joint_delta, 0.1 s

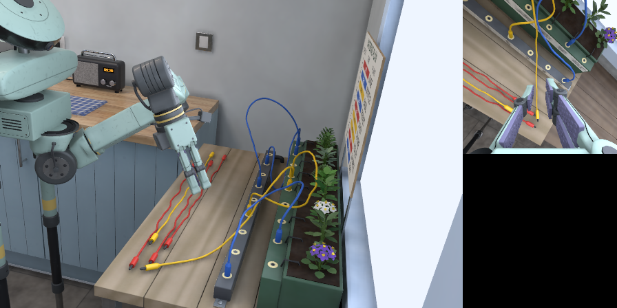R joints -28 118 60 98 -98 -106 69, 681 -211 184, 43 -3 -90, 52 -81 27, 21. Torso joints 571. Base. Camera 849 -1045 628, -11 91 -40, 98 16 10

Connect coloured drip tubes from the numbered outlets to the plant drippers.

R581495539451423477368500 T502
